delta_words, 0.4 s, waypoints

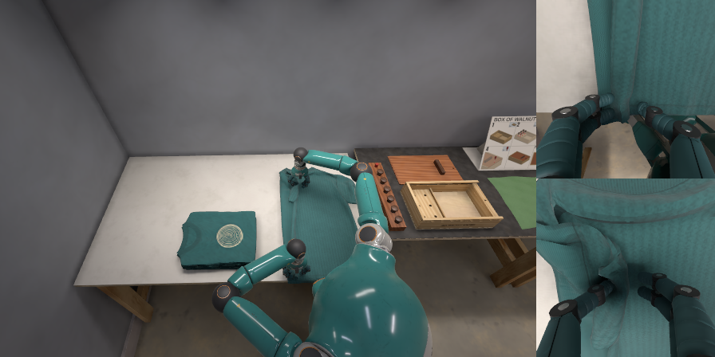R 163 1173 961, 4 100 1, 100 -4 2, 33, tips 0 -25 146, 12 24 147, -12 24 147. L 116 1175 463, 7 100 0, 100 -7 2, 30, tips 0 24 146, 12 -23 146, -12 -23 146. Base. Camera 1201, 0 76 65, 100 1 0

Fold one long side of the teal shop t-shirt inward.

R right 44 up 1 away 1 tipright 4 close 1t500499500i500500500m500500500 L right 36 up 1 away 1 tipright 4 close 1t500500500i500500500m500500500 B500500500
